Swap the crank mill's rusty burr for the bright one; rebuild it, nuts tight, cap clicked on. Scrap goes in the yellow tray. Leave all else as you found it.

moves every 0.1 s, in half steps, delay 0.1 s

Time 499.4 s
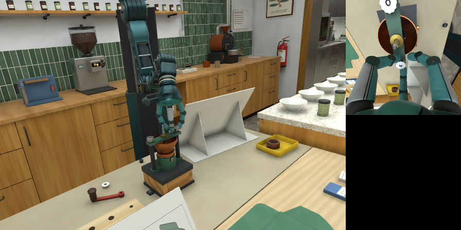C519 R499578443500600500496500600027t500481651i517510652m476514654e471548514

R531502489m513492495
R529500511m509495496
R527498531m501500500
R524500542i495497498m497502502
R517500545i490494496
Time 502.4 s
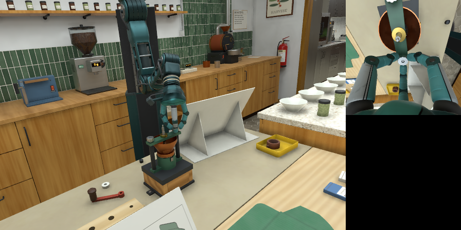C519 R500578446500600500497500600023t500479652i516509651m482510652e471548517

R508500477
R518500478i497499499
R529500489t500499500m502499499
R531502509m502499499
R527502526i489494497
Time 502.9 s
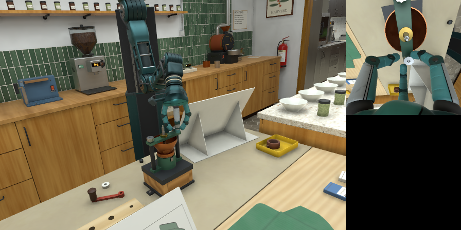C519 R502578444499600500497500600030t500481651i526515654m483510652e473547514

R514502537t500499500i485492495
R501502534i484491495
R482502526i487492495
R467502515
R454502502t500505499i503502501
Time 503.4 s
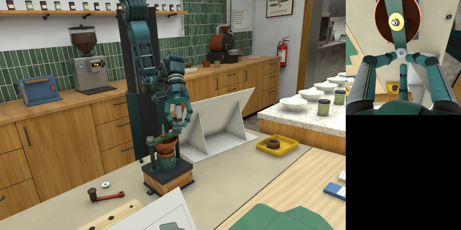C519 R502577450501600499495501600023t500472654i510506649m483510652e471549520

R447504495t500508498i507504503
R454504486t500513496i508505503
R476502476t500513496i505503502
R501498466t500508497
R518500460t500499500
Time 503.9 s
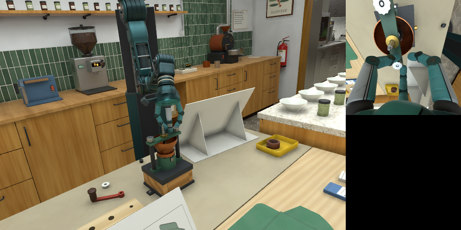C519 R495578447500600501496499600026t500484650i518511652m476514654e470549517

R528502459t500496501m508495497
R531504469m512493496
R529502491m513492496
R529498513i499500500
R525496532m501500500
